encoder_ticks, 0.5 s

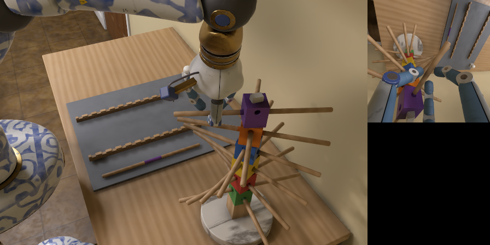R joints 33 31 -2 60 17 93 -104, 523 -232 367, 9 26 -96, 33 90 28, 23, tips 0 -20 147, 17 10 146, -17 10 147. Torso joints 573. Base. Camera 284 -680 807, 28 67 -68, 92 -38 0
2425,2406,2027,2734,2237,3101,860,23,0,-20,147,17,10,146,-17,10,147,573,0,0,2048

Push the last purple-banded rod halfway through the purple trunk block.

2382,2324,2002,2791,2230,3113,1043,23,0,-20,147,17,10,146,-16,9,146,573,0,0,2048
